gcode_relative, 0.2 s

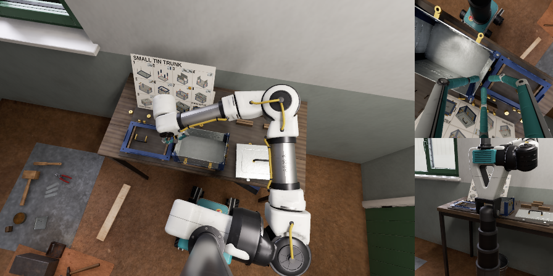R 335 261 149, 1 2 -100, -9 100 2, 26, tips 0 -19 199, 17 10 200, -17 10 199. Base. Camera 43 15 1050, 34 11 -93, 29 -96 0

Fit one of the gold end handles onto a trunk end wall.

G91 G1 X0.1 Y-2.7 Z0.6 A0.1 B0.0 C0.0 S26.5
M100 (base) -5.1 10.4 0.0
